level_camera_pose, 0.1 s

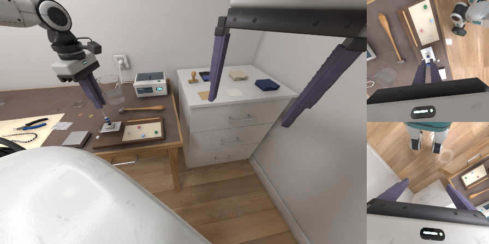R 123 141 195, 0 100 0, -83 0 55, 128. L -325 278 394, -1 100 0, -2 0 -100, 14. Camera 450, 0 69 72, 100 0 0
R531535299500600500417500555128 L419570348499600500498500400014

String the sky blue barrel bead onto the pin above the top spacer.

L419570348499600500498500400009
